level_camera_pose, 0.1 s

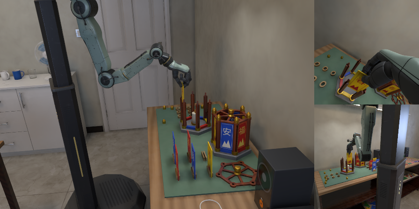R 120 478 1451, 8 99 10, 100 -9 3, 0, tips 20 46 148, 32 63 150, 9 63 149, -14 51 67. Base. Camera 774, -3 38 92, 100 7 0
R530619613508599510600491503000t500500500i500500500m500500500r500500500 B500500500

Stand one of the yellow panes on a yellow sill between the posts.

R530630613508599510600491503000t503523491i497489496m498488493
